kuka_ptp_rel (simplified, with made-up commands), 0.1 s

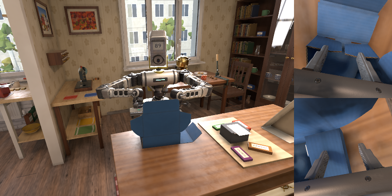R joints 83 50 -79 109 67 -84 -122, 506 -208 113, 40 0 -91, 0 -100 0, 65. L joints 83 13 -79 79 81 -97 -27, 484 20 86, 1 -1 -100, 100 -2 1, 62. Torso joints 339. Base. Camera 1386 -260 636, -93 11 -36, 13 99 -4

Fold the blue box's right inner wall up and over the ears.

R: PTP_REL {A1 -0.87, A2 -0.06, A3 -0.48, A4 0.20, A5 -0.97, A6 0.76, A7 0.53}
R: GRIP(65.4)
L: GRIP(63.1)
